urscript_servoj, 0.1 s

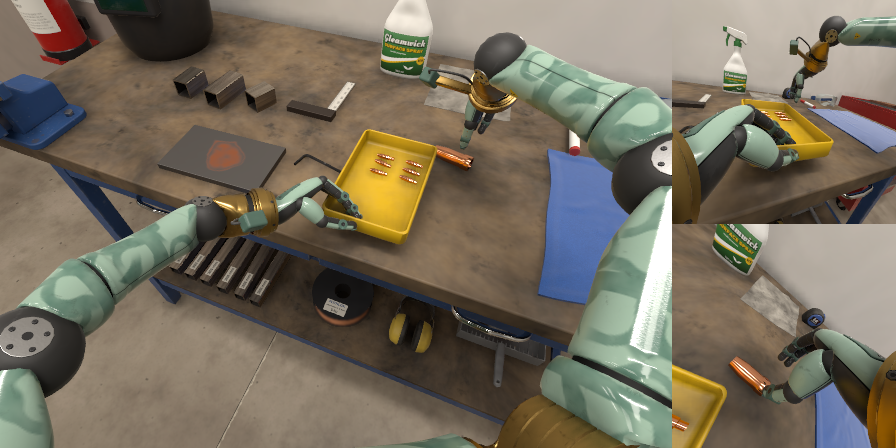R joints 132 48 36 66 88 67 -109, 489 -431 972, 3 2 -100, 52 -85 0, 40, tips 12 13 105, 17 65 106, 3 65 105. L joints 96 -2 60 54 24 -38 -40, 415 -179 954, -55 -69 -47, -71 68 -18, 0, tips 13 -30 104, 17 -43 105, 3 -42 104. Torso joints 628. Camera 128 -33 1361, 56 -24 -79, -39 -92 0
servoj([2.2975, 0.8425, 0.6359, 1.1488, 1.5343, 1.1694, -1.8945]) # right
rq_move(129) # right
set_thumb([0.012, 0.013, 0.105]) # right
set_index([0.017, 0.065, 0.106]) # right
set_middle([0.003, 0.065, 0.105]) # right
servoj([1.6684, -0.0383, 1.0526, 0.9503, 0.4203, -0.6602, -0.7018]) # left
rq_move(254) # left
set_thumb([0.013, -0.030, 0.104]) # left
set_index([0.017, -0.043, 0.105]) # left
set_middle([0.003, -0.042, 0.104]) # left
set_torso([0.628])

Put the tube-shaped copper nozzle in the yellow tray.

servoj([2.2713, 0.8170, 0.6375, 1.1192, 1.5420, 1.1755, -1.9056]) # right
set_index([0.018, 0.065, 0.106]) # right
set_middle([0.003, 0.064, 0.106]) # right
servoj([1.6674, -0.0387, 1.0523, 0.9472, 0.4201, -0.6628, -0.7016]) # left
rq_move(255) # left
set_thumb([0.013, -0.036, 0.102]) # left
set_index([0.017, -0.039, 0.103]) # left
set_middle([0.003, -0.041, 0.104]) # left
